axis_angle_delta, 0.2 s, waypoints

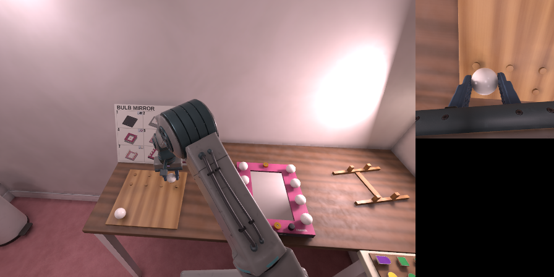R 544 298 74, 1 1 -100, -8 100 1, 41. Base. Camera 7 149 781, 75 -2 -67, -2 -100 0

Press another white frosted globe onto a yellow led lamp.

position: -1.5 -5.4 0.7; rotation: -0.76 0.63 -0.14 0.4; gripper: 3.1
base: 0.0 0.0 0.0
